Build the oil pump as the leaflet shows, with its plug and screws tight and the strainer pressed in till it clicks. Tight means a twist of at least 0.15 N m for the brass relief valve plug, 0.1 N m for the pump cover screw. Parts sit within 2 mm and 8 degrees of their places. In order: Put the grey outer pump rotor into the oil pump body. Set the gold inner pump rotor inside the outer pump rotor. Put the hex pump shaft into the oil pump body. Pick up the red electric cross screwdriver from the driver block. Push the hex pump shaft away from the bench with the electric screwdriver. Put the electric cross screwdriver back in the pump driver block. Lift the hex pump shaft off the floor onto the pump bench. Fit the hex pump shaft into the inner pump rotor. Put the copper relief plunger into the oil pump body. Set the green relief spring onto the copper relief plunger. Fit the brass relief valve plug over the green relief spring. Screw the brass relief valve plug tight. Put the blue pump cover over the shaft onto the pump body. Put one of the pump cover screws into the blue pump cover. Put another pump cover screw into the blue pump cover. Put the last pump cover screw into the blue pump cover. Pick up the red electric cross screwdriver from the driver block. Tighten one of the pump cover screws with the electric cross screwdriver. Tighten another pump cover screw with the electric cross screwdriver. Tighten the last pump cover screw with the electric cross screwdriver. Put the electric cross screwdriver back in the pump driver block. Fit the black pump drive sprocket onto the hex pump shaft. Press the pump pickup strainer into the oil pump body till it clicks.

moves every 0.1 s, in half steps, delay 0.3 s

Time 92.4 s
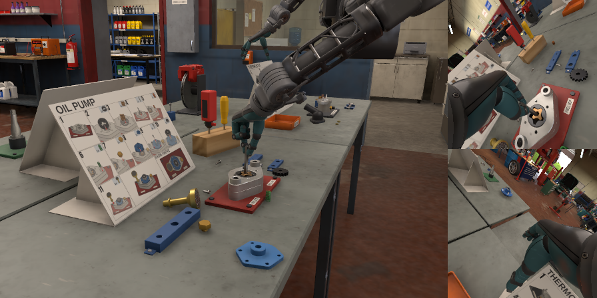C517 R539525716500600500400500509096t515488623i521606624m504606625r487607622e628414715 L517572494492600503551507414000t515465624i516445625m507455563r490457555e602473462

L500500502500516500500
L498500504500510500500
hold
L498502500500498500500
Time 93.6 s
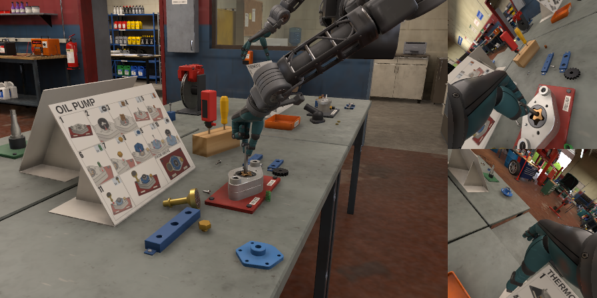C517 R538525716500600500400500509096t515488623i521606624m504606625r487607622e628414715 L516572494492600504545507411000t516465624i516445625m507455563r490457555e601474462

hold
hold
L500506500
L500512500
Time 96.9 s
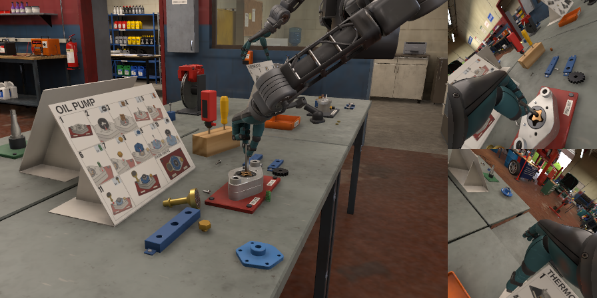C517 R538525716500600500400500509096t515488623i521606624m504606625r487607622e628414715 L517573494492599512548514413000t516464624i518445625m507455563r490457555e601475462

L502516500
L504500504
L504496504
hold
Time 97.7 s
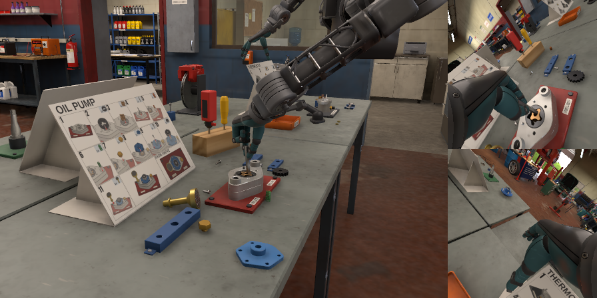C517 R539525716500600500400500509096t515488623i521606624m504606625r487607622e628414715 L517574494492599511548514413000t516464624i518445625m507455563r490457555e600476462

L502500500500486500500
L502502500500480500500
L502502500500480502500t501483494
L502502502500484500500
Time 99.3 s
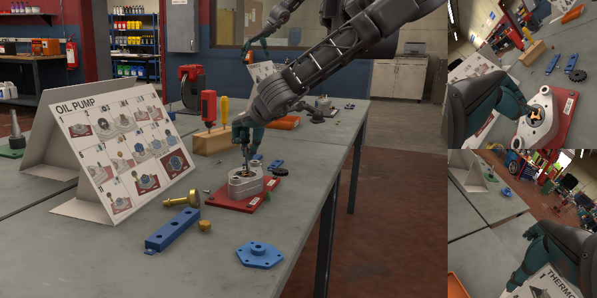C517 R538525716500600500400500509096t515488623i521606624m504606625r487607622e628414715 L516575493491599511550514415000t518464624i518445625m507455563r490457555e600476462

L500500502500512500500
L500502502
L498502500500500500500
L498502500500492498500
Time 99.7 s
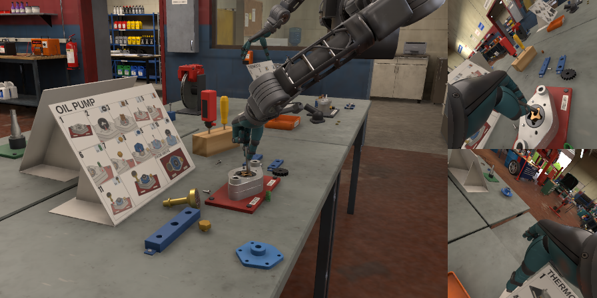C517 R538525716500600500400500509096t515488623i521606624m504606625r487607622e628414715 L517575494493599513536514408000t518464624i518445625m507455563r490457555e598478462

L500500500500486498500
L502500500500480500500
L502502500500478502500t501484494
L502502500500480500500
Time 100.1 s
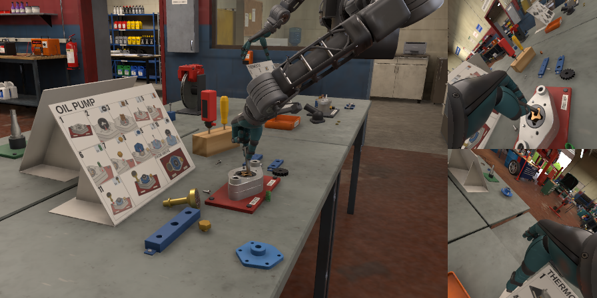C517 R538525716500600500400500509096t515488623i521606624m504606625r487607622e628414715 L516575494493599513534514407000t518464624i518445625m507455563r490457555e597479462

hold
hold
hold
hold
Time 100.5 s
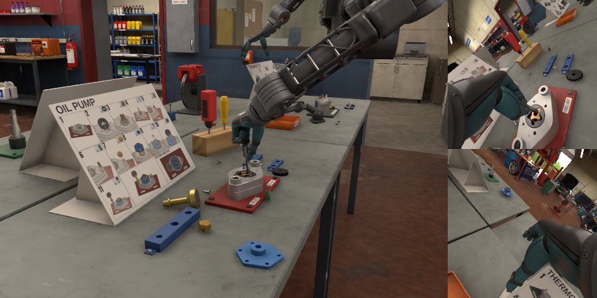C517 R538525716500600500400500509096t515488623i521606624m504606625r487607622e628414715 L517575494492599512547514413000t517464624i518445625m507455563r490457555e600476462

L500506500
L500510500
L500514500
L502516502
L502500502
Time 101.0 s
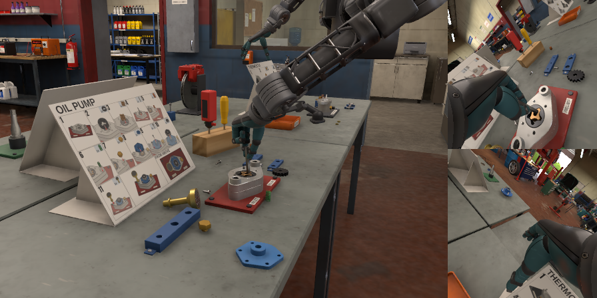C517 R538525716500600500400500509096t515488623i521606624m504606625r487607622e628414715 L517575494492599512548514413000t517464624i518445625m507455563r490457555e600476462

L502494504
hold
L500500500
hold
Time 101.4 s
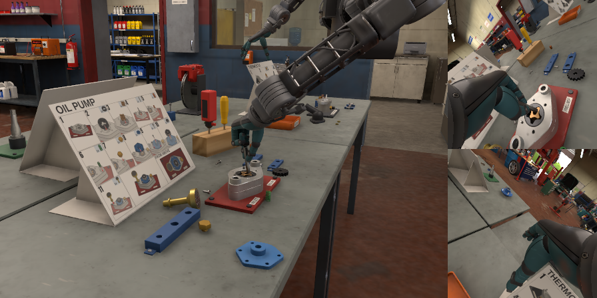C517 R538525716500600500400500509096t515488623i521606624m504606625r487607622e628414715 L516576494492599512548514413000t517464624i518444626m507455563r490457555e599477462

hold
L500474502
L500452502
L500456500
hold
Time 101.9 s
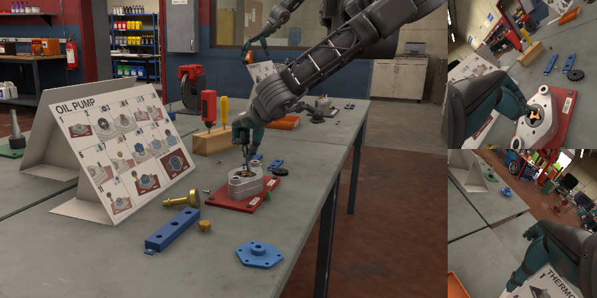C517 R539525716500600500400500509096t515488623i521606624m504606625r487607622e628414715 L517575494492599512548514413000t517464624i518444626m507455563r490457555e600476462

L500498500
hold
hold
L500500500498500504500
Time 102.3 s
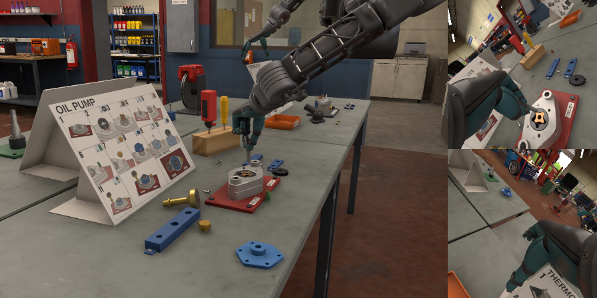C517 R539525716500600500400500508096t515488623i521606624m504606625r487607622e627414715 L517568494492599511548514413000t517464624i518444626m507455563r490457555e603473462

L502500500496500508500
L502500500494498510500
L502500500494498512500
L502502502494498512500
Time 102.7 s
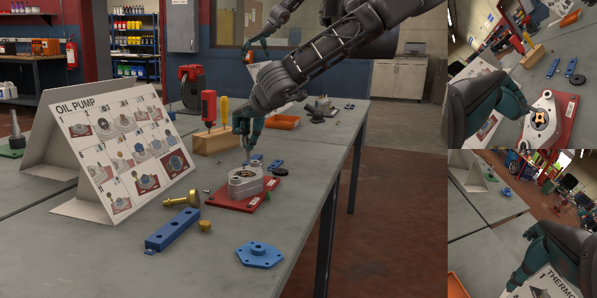C517 R538525716500600500400500509096t515488623i521606624m504606625r487607622e627414715 L517568494490599511548514413000t517464624i518444626m507455563r490457555e603473462

L504502500494500512500
L502502500494500512500
L502502502494498512500
L502504502494498512500
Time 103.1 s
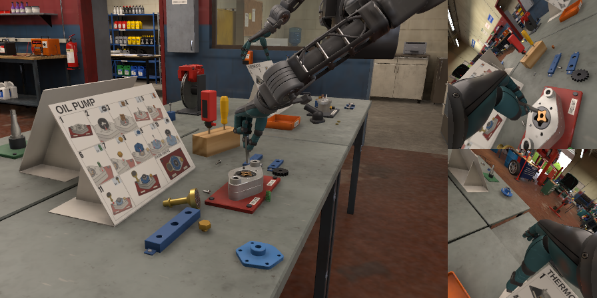C517 R538525716500600500400500509096t515488623i521606624m504606625r487607622e628414715 L517568494483598507548514413000t517464624i518444626m507455563r490457555e605471462

L502504500496500508500
L500508500498500504500
L498510500498500502500
L500512500
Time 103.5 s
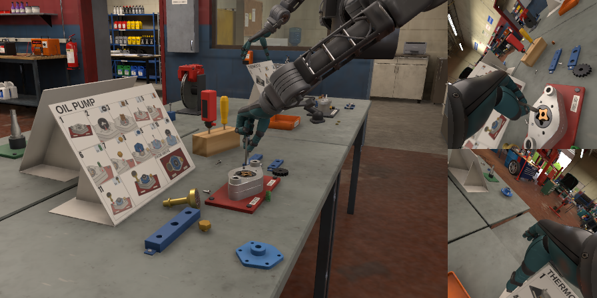C517 R539525716500600500400500509096t515488623i521606624m504606625r487607622e628414715 L517569494474597502547515413000t517464624i518444626m507455563r490457555e608470462

L500510500
L500510500
L500510500
L500512500
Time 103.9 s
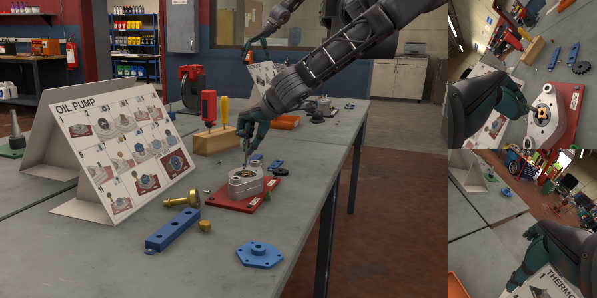C517 R539525716500600500400500509096t515488623i521606624m504606625r487607622e628414715 L517571494473596501547514413000t517464624i518444626m507455563r490457555e607471462

L500512500
L500512500
L500512500
L500510500
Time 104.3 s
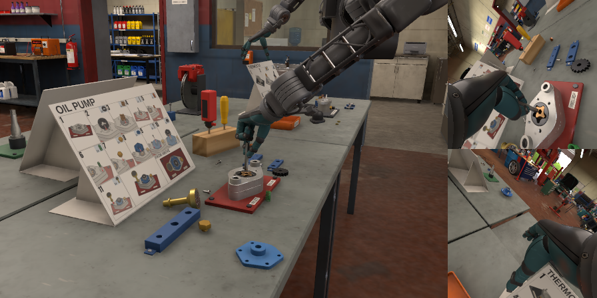C517 R539525716500600500400500509096t515488623i521606624m504606625r487607622e628414715 L517573494473596501547514413000t517464624i518444626m507455563r490457555e606472462

L500510500
L500512500
L502514500
L500500502
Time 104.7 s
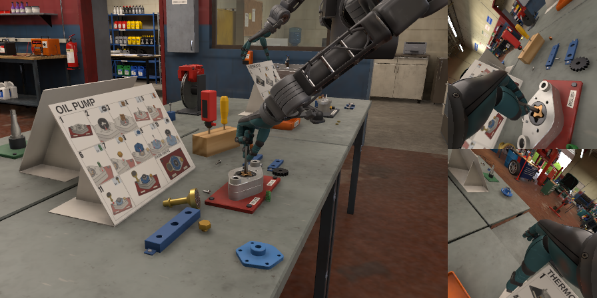C517 R538525716500600500400500509096t515488623i521606624m504606625r487607622e628414715 L517576494473596501547514413000t517464624i518444626m507455563r490457555e605473462

L502498502
Lt503485495i501518493
hold
hold
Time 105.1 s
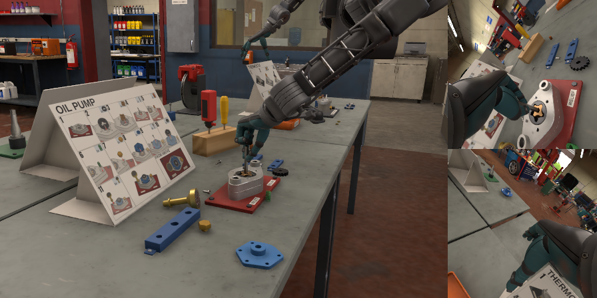C517 R538525716500600500400500509096t515488623i521606624m504606625r487607622e628414715 L516576494473596501547514413000t517463623i518444626m507455563r490457555e605474462

hold
L500502500500498500500
L502502500500490500500
L502500500500482500500
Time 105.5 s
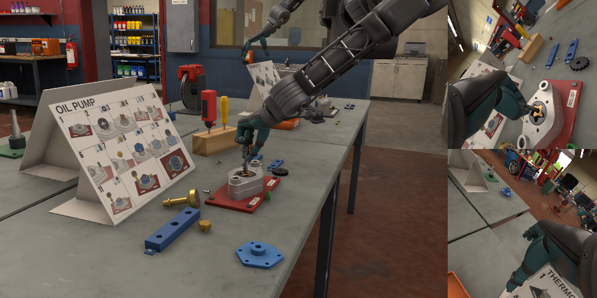C517 R538525716500600500400500509096t515488623i521606624m504606625r487607622e628414715 L517576494473596501547514413000t518464624i516445626m507455563r490457555e605474462

L502500500500480500500
L500500502500480500500
L500502502500486500500t500484494
L500502504500490500500
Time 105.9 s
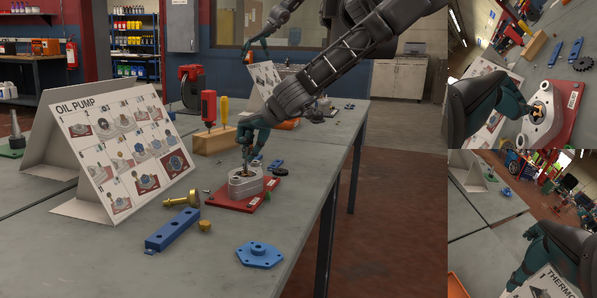C517 R539525716500600500400500509096t515488623i521606624m504606625r487607622e627414715 L517576494473596499553514417000t518464624i516445626m507455563r490457555e606473462

L498500502500498500500
L498500500500504500500
L496500498500510502500
L498500498500516502500
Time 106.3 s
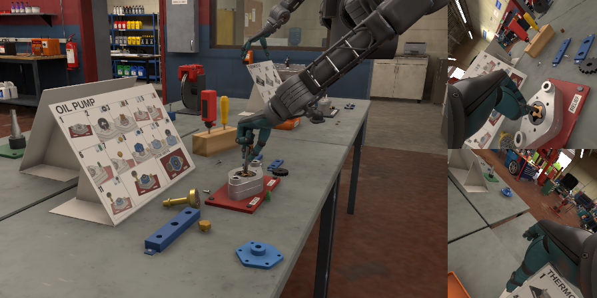C517 R538525716500600500400500509096t515488623i521606624m504606625r487607622e628414715 L517576494473596497561514422000t517464624i516445626m507455563r490457555e607472462

L500500498500520500500
L500500498500524498500
L500500496500524500500
L502502498500524500500
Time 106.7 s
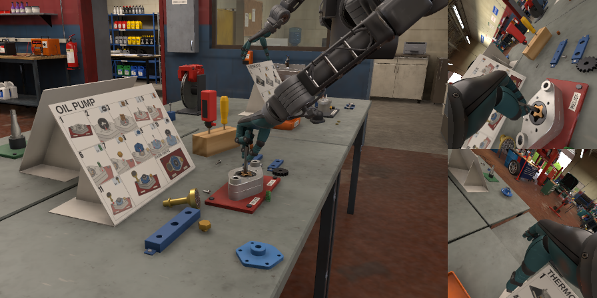C517 R539525716500600500400500509096t515488623i521606624m504606625r487607622e628414715 L517576494472596499554515417000t517464624i516445626m507455563r490457555e607473462

L502502500500522500500
L500502502500520500500
L500502502500514500500
L500502500500510500500t499484495
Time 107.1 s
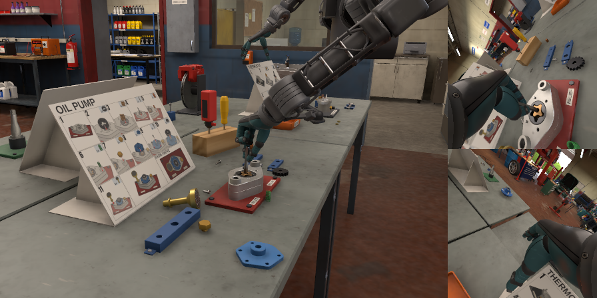C517 R539525716500600500400500509096t515488623i521606624m504606625r487607622e627414715 L517576493473596503540514409000t517464624i516445626m507455563r490457555e605474462

L498500502500502500500
L498500502500496500500
L498502500500490498500
L500502500500486500500
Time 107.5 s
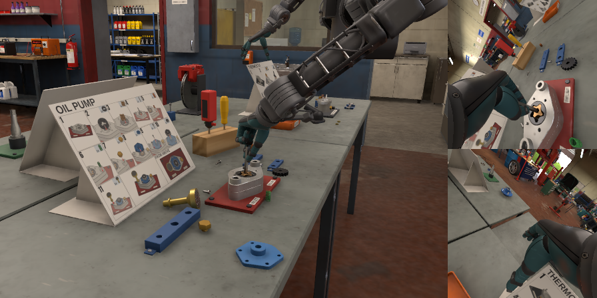C517 R539525716500600500400500509096t515488623i521606624m504606625r487607622e627414715 L517576494473596506531514406000t516464624i516445626m507455563r490457555e603475462

L500500500500480500500t503484494
L502500500500476500500
L502502500500484500500
hold
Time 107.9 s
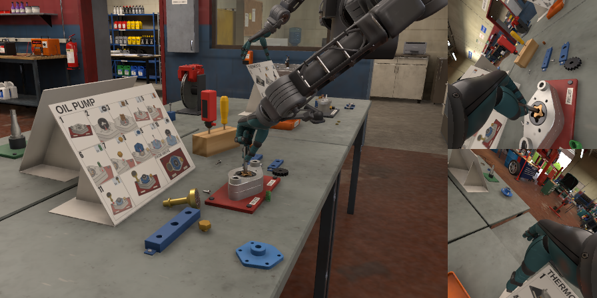C517 R538525716500600500400500509096t515488623i521606624m504606625r487607622e628414715 L516576494473596504538514409000t514464624i516445626m507455563r490457555e604475462

hold
hold
L500504500
L500508500
L500512500
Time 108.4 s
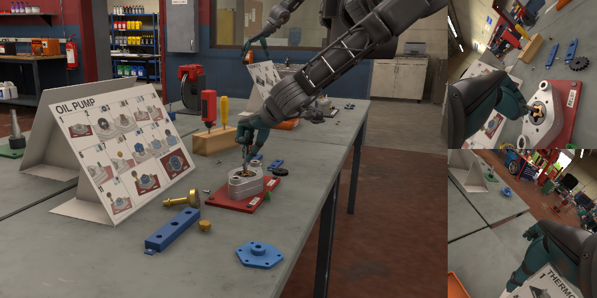C517 R538525716500600500400500509096t515488623i521606624m504606625r487607622e628414715 L517576494473596501546514413000t515464624i516445626m507455563r490457555e605474462

L500516500
L502500500
hold
hold
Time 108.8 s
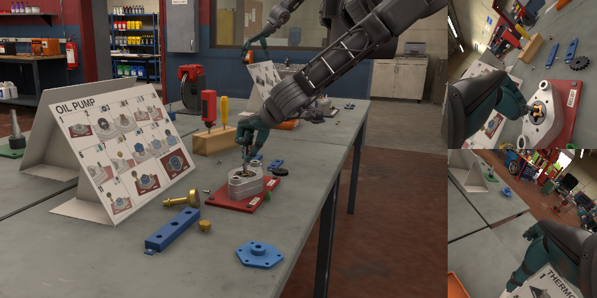C517 R538525716500600500400500508096t515488623i521606624m504606625r487607622e628414715 L516576494473596501546515413000t514463624i516445626m507455563r490457555e605474462

hold
L498498500
Lt504485495
Lt503488497i502513495
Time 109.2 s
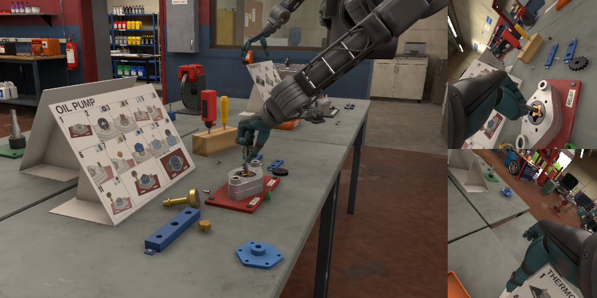C517 R538525716500600500400500509096t515488623i521606624m504606625r487607622e628414715 L517576494473596501546514413000t514464624i516445626m507455563r490457555e605474462

Lt501496499i501505499
Lt499501500i500499500
Lt499503500i499497500
Lt499505499i499495499
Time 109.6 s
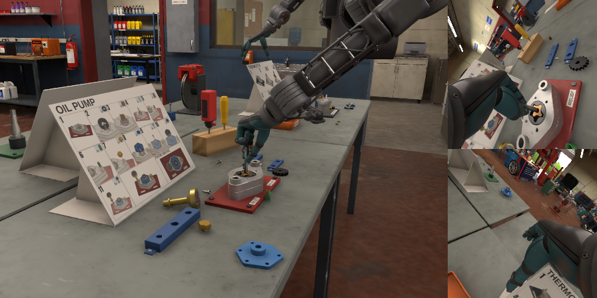C517 R538525716500600500400500509096t515488623i521606624m504606625r487607622e628414715 L517576494473596501546514413000t515465624i516445626m507455563r490457555e605474462

Lt500505499i499493499m500502503r500502505
Lt500503500m500501507r500501505
Lt501501501i500497500m500501505r500501505
Lm500500503r500501506
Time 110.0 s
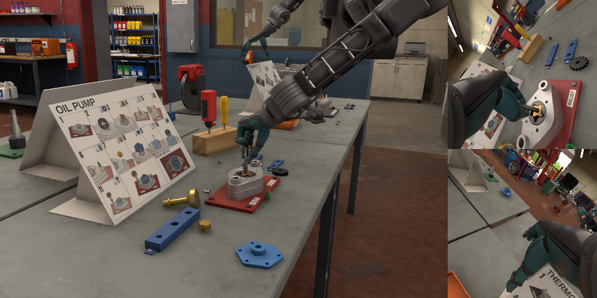C517 R539525716500600500400500509096t515488623i521606624m504606625r487607622e627414715 L517576494473596501546514413005t514468624i516441625m507455563r490457555e605474462

Lt501498500m500500502
Li500501500r500501504
Lt500499500m500500502
Lm499500502
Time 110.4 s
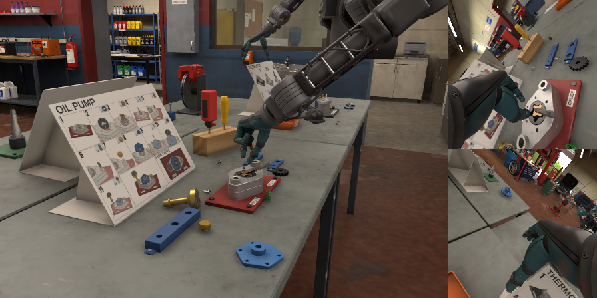C517 R538525716500600500400500509096t515488623i521606624m504606625r487607622e628414715 L517576494473596501546514413009t515471624i516436625m507457569r490459563e605474462

Lm499500502
Lm500500502
Lm500500502
Lm500500502
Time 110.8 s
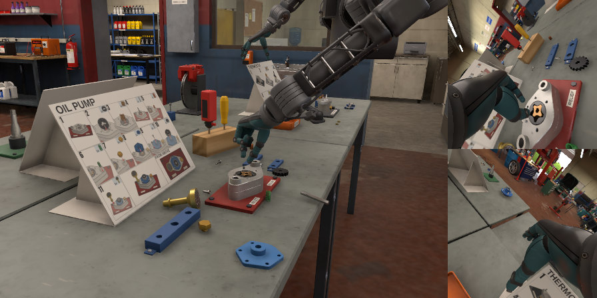C517 R538525716500600500400500509096t515488623i521606624m504606625r487607622e628414715 L517576494473596501546514413007t515469624i516437625m506457571r490460566e605474462

Lm500499502
hold
hold
hold
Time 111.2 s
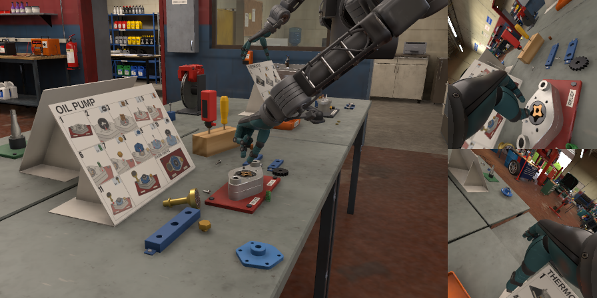C517 R538525716500600500400500509096t515488623i521606624m504606625r487607622e628414715 L517576494473596501546514413007t515469624i516437625m506457573r490460566e605474462

hold
hold
hold
hold
